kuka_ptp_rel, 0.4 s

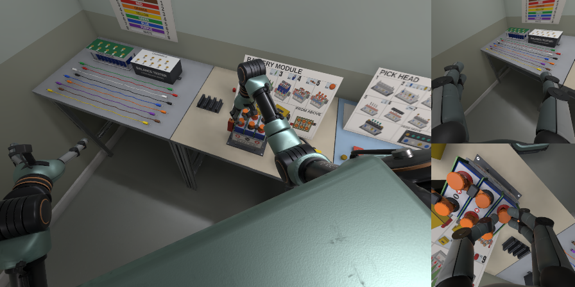R joints 24 13 83 13 -108 -90, 537 -326 163, 0 0 -100, 3 100 0, 14, tips 0 -16 145, 12 15 146, -12 16 147. L joints -13 17 136 0 -55 92, 530 282 348, 93 4 -37, -5 -97 -25, 126, tips 0 75 145, 12 -74 147, -12 -74 147. Torso joints 935. Base. Camera 116 -26 801, 47 -20 -86, -39 -92 0

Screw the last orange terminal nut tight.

R: PTP_REL {A1 -0.20, A2 -0.06, A3 0.30, A4 -0.02, A5 0.12, A6 49.11}
R: GRIP(0.0)
L: PTP_REL {A1 0.05, A2 -0.05, A3 -0.05, A4 0.01, A5 -0.01, A6 -0.06}
